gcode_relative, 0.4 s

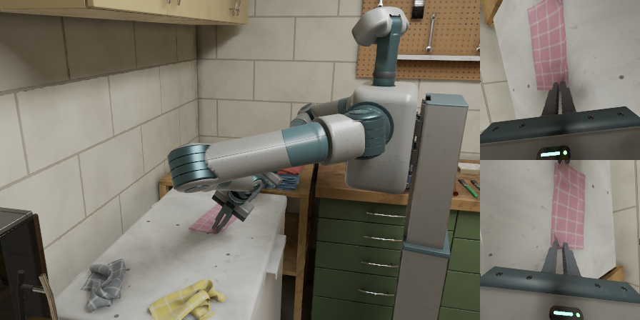R 536 -98 27, 51 33 -80, 86 -9 51, 13. L 535 138 26, 51 -21 -83, -86 -6 -51, 8. Base. Camera -35 1243 665, 38 -87 -30, -91 -40 1

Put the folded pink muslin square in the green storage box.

T1 G91 G1 X-3.9 Y0.3 Z3.3 A-0.3 B1.4 C0.0 S18.2
T2 G91 G1 X-3.2 Y0.8 Z3.3 A0.1 B1.9 C-0.5 S18.5
